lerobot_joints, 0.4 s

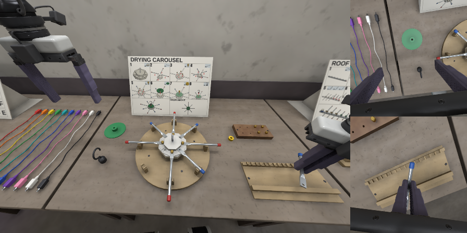R joints 103 100 -90 132 -83 101 -107, 277 -406 866, 0 0 -100, -63 -77 0, 7. L joints 123 45 -104 82 -69 103 -150, 492 289 1008, 0 0 -100, -11 -99 0, 128. Torso joints 248. Base. Camera 152 -6 1222, 73 -6 -68, -8 -100 0
{"right_j1.pos": 103.4, "right_j2.pos": 99.5, "right_j3.pos": -90.4, "right_j4.pos": 132.2, "right_j5.pos": -83.2, "right_j6.pos": 100.9, "right_j7.pos": -107.4, "right_grip.pos": 6, "left_j1.pos": 122.8, "left_j2.pos": 45.3, "left_j3.pos": -104.1, "left_j4.pos": 82.3, "left_j5.pos": -68.6, "left_j6.pos": 102.7, "left_j7.pos": -149.9, "left_grip.pos": 100, "t1.pos": 248.3, "forward.pos": 0.0, "left.pos": 0.0, "turn_left.pos": 0.0}

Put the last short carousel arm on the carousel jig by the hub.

{"right_j1.pos": 102.2, "right_j2.pos": 93.4, "right_j3.pos": -89.3, "right_j4.pos": 136.3, "right_j5.pos": -81.1, "right_j6.pos": 99.5, "right_j7.pos": -80.5, "right_grip.pos": 0, "left_j1.pos": 122.7, "left_j2.pos": 45.3, "left_j3.pos": -104.1, "left_j4.pos": 82.3, "left_j5.pos": -68.6, "left_j6.pos": 102.7, "left_j7.pos": -149.9, "left_grip.pos": 100, "t1.pos": 248.3, "forward.pos": 0.0, "left.pos": 0.0, "turn_left.pos": 0.0}
